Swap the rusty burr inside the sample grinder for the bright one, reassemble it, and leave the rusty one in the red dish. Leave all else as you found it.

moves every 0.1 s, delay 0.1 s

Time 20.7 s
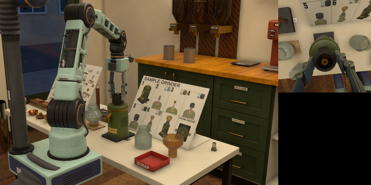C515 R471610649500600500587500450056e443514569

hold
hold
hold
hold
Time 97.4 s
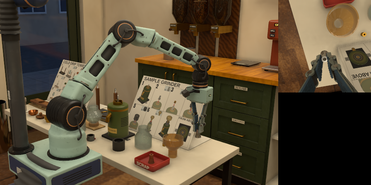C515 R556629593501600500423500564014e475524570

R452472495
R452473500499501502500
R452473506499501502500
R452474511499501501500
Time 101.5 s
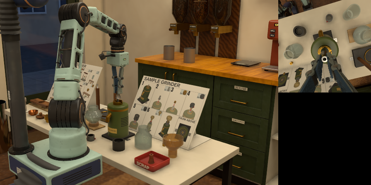C515 R471604648500600500427500569014e438514570

R500505500
R500505500
R501506500
R501506500
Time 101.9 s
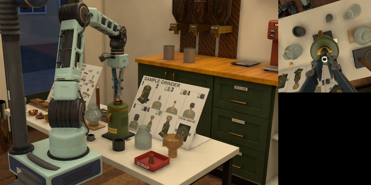C515 R471606648500600500427500569014e438514570

R501506500
R501505500
R501505500
R501506500
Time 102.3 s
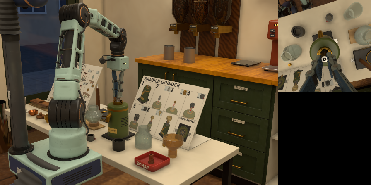C515 R471609648499600500427500569014e438514571

R501506500
R501506500
R501506500
R500500500
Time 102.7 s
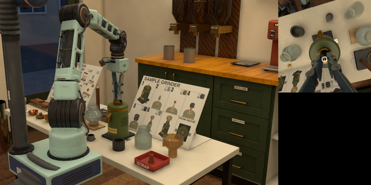C515 R471611648500600500427500569014e438514571

hold
hold
R501500500
hold
hold
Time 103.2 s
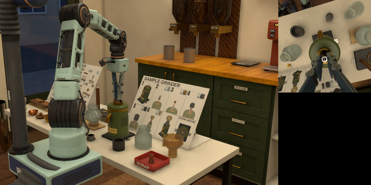C515 R471611648500600500427500569014e438515571

R501500500500500500520
hold
hold
hold
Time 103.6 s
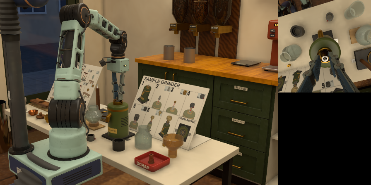C515 R471611648499600500427500569034e438515571

hold
R499494500
R500485500
R502477499
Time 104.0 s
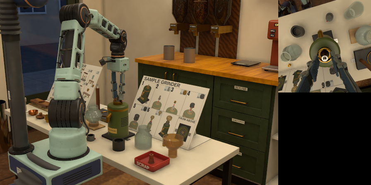C515 R471608648500600500427500569034e438514571

R506473497
R517477490
R532485483
R542496479
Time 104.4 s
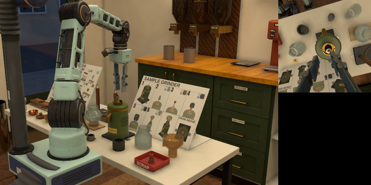C515 R479598644500600500427500569034e440512567

R545505477500501500500
R545513477
R543518477500501499500
R542523478
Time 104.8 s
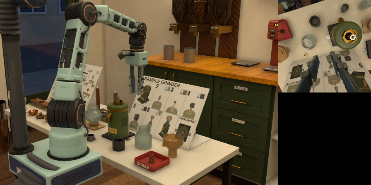C515 R498603634500600500428500570034e446513566

R540527479500501499500
R538532480
R534536482500501499500
R530539485
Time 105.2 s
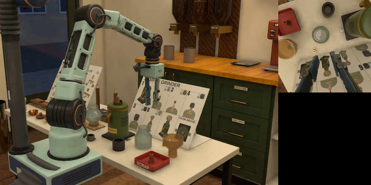C515 R515617626500600500429500570034e454516570

R526543486500501499500e516514517
R521545489
R516547492500501499500
R511545494
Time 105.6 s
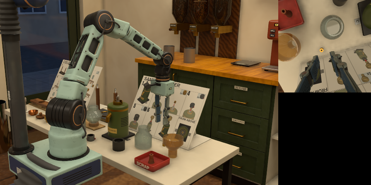C515 R525637620500600500430500571034e462523578

R506539497
R503529498
R501519500
R500510500
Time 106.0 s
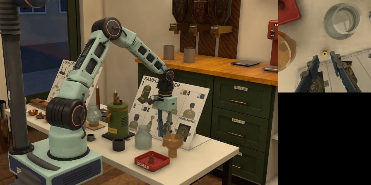C515 R526650620500600500430500572034e466528582

hold
hold
hold
R500507500
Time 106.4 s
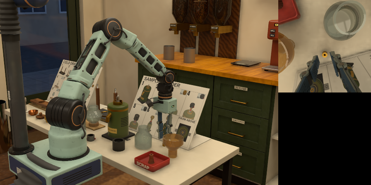C515 R526651620501600500430500572034e466528582

R500514500
R499517500
R499514500
R499508501
